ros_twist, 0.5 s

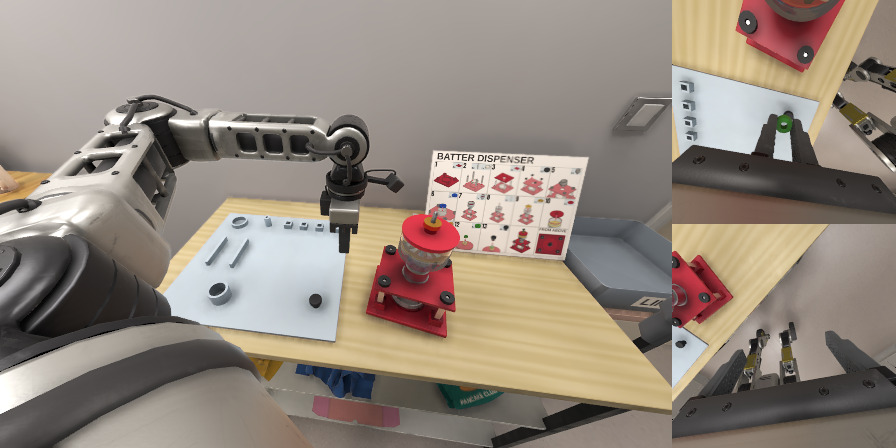R 365 -172 330, 0 0 -100, 0 -100 0, 110. L 380 251 209, 0 0 -100, -84 -54 0, 20. Base. Head 39 39. Camera 107 54 531, 60 49 -63, 63 -78 0

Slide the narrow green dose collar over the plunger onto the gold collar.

right_twist: {linear: {x: 0.000, y: 0.000, z: 0.000}, angular: {x: 0.00, y: 0.00, z: 0.00}}
right_gripper: {position: 0.110}
left_twist: {linear: {x: 0.114, y: -0.135, z: 0.139}, angular: {x: 0.00, y: 0.00, z: 0.00}}
left_gripper: {position: 0.011}
cmd_vel: {linear: {x: 0.000, y: 0.000}, angular: {z: 0.000}}
head: {pan: 0.00, tilt: 0.00}
